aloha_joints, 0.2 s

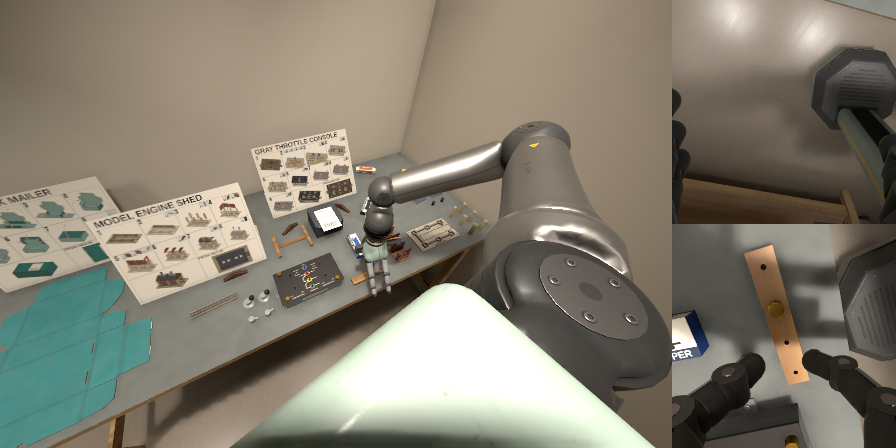R joints 92 69 -122 119 -63 -14 -24, 377 -363 76, -1 -1 -100, -94 35 1, 24, tips 0 -22 145, 23 102 129, 0 20 147, -23 100 131. L joints 12 145 -25 128 -48 37 -146, 317 483 384, 0 0 -100, 0 -100 0, 126, tips 0 76 145, 23 -74 147, 0 -74 147, -23 -74 147. Torso joints 867. Base. Head -34 49. Camera 117 -44 741, 54 -37 -75, -57 -82 0
[0.213, 2.539, -0.444, 2.237, -0.834, 0.651, -2.556, 1.00, 0.000, 0.076, 0.145, 0.023, -0.074, 0.147, 0.000, -0.074, 0.147, -0.023, -0.074, 0.147, 1.603, 1.209, -2.134, 2.074, -1.102, -0.239, -0.412, 0.19, 0.000, -0.022, 0.145, 0.023, 0.102, 0.129, 0.000, 0.020, 0.147, -0.023, 0.100, 0.131, 0.867, 0.000, 0.000, 0.000, -0.602, 0.851]

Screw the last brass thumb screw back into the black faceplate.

[0.210, 2.539, -0.442, 2.234, -0.834, 0.651, -2.556, 1.00, 0.000, 0.076, 0.145, 0.023, -0.074, 0.147, 0.000, -0.074, 0.147, -0.023, -0.074, 0.147, 1.571, 1.246, -2.154, 2.032, -1.048, -0.256, -0.668, 0.19, 0.000, -0.022, 0.145, 0.023, 0.102, 0.130, 0.000, 0.020, 0.147, -0.023, 0.103, 0.128, 0.867, 0.000, 0.000, 0.000, -0.602, 0.851]
